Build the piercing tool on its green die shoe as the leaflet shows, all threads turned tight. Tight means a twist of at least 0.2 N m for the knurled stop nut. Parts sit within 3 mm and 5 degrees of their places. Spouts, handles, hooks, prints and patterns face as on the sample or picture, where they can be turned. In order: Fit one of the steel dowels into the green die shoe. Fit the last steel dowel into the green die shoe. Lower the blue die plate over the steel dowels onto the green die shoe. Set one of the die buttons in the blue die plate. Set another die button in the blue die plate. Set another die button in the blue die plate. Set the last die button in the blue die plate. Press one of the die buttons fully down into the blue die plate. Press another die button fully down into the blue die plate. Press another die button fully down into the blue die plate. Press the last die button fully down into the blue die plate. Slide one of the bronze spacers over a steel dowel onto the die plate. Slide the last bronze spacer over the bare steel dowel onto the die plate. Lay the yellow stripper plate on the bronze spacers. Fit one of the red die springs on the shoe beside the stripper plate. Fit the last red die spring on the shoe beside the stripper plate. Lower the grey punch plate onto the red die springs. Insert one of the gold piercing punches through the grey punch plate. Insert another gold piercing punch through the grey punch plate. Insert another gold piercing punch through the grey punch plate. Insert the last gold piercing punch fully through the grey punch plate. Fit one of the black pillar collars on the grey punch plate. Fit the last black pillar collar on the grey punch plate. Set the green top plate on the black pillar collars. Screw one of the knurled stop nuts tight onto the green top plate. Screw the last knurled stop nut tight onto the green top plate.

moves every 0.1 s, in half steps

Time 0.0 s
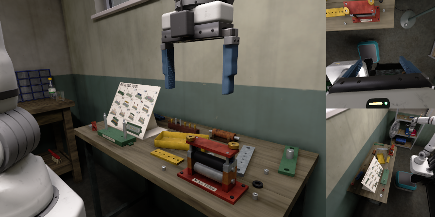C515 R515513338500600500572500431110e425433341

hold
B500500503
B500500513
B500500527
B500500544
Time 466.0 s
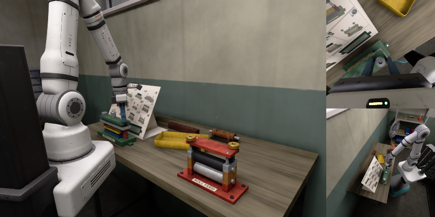C515 R451570479500600501531500405039e428436429

R500498500500394500500
R500500500500394500500
R500500500500392500500
R500500500500392500500
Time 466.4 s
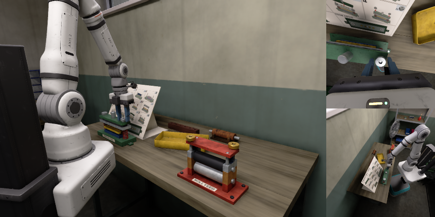C515 R451570479500600501590500456039e428436429

R500500500500394500500
R500500500499394499500
R500500500499394499500
R500498500500392500500
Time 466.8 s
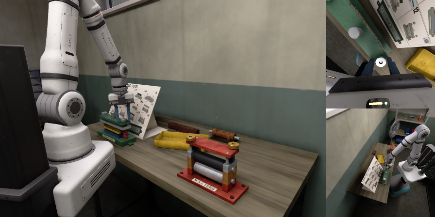C515 R451570479501600500595499532039e428436429

R501498499500392500500
R501500499500394500500
R500500500500394500500
R500500500500394500500
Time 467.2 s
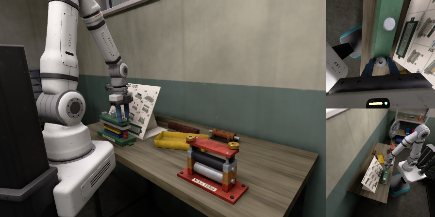C515 R451569479500600501543499590039e428436428

R500500500500394500500
R500500500499392499500
R500500500499392499500
R500500500499394501500
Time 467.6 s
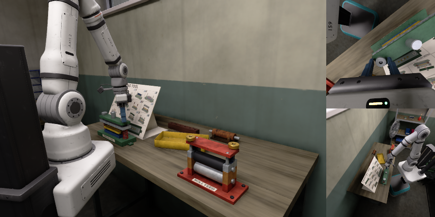C515 R451570478501600500466500594039e428436429

R500500500499398501500
R500500500500414500500
R499498499500438500500
R499498499500466500500
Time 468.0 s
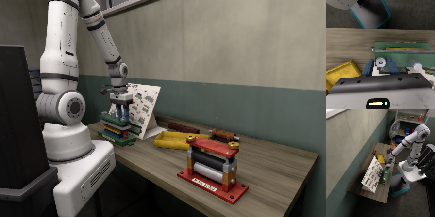C515 R451569478500600500421500562039e428436429

hold
hold
R501502501500502500461
R501502501500504500500
